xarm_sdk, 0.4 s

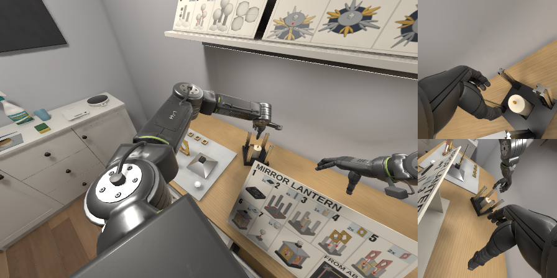R 579 -1 241, 0 0 -100, 20 98 0, 81, tips 13 -10 103, 18 89 104, 3 90 105, -11 90 102, -24 88 86. L 642 327 180, 0 1 -100, -90 -43 -1, 48, tips 13 -8 105, 18 -69 105, 4 -68 106, -11 -68 102, -23 -69 93. Base. Head 52 44. Camera 107 65 658, 45 57 -69, 78 -62 0
right.set_servo_cartesian([579.0, -0.7, 241.3, -179.9, -0.2, 168.3])
right.set_gripper_position(850)
right.move_thumb(12.6, -10.4, 103.3)
right.move_index(17.7, 89.0, 104.3)
right.move_middle(3.3, 89.6, 105.3)
right.move_ring(-10.5, 89.9, 102.2)
right.move_little(-23.6, 87.9, 85.7)
left.set_servo_cartesian([642.2, 326.9, 180.2, -179.6, 0.6, -64.3])
left.set_gripper_position(503)
left.move_thumb(13.1, -8.2, 104.8)
left.move_index(17.8, -68.7, 105.4)
left.move_middle(3.6, -68.5, 105.6)
left.move_ring(-10.8, -68.4, 102.0)
left.move_little(-23.2, -69.3, 92.9)
base.move(0.0, 0.0, 0.0)
head.move(51.6, 43.6)

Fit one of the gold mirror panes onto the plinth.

right.set_servo_cartesian([579.0, 0.1, 241.4, -179.8, -0.1, 168.3])
right.move_thumb(12.5, -10.3, 103.3)
left.set_servo_cartesian([617.4, 432.6, 196.7, -179.7, 0.5, -66.9])
left.set_gripper_position(220)
left.move_thumb(13.1, -22.0, 104.8)
left.move_index(17.8, -56.6, 105.4)
left.move_middle(3.6, -55.4, 105.6)
left.move_ring(-10.8, -56.9, 102.0)
left.move_little(-23.3, -59.8, 91.8)
base.move(-0.1, 0.0, 0.0)
